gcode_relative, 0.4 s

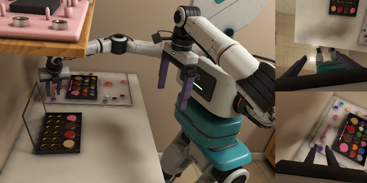R 622 -446 52, 3 -39 -92, -100 -6 0, 36. L 291 64 293, 0 0 -100, 0 -100 0, 128. Base. Camera 713 643 683, -40 -78 -49, -91 40 11

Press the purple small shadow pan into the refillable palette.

T1 G91 G1 X1.6 Y0.0 Z-22.7
